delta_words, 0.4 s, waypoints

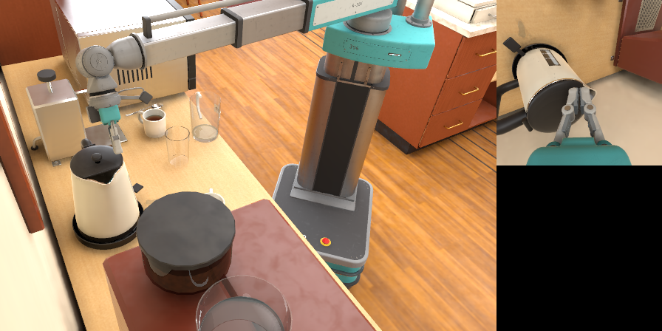R -259 658 786, 23 88 -42, 43 -48 -76, 2. Camera 908, 4 66 75, 100 -6 0

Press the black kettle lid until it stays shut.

R right 77 up 14 away 46 tipnear 6 tipright 3 open 55
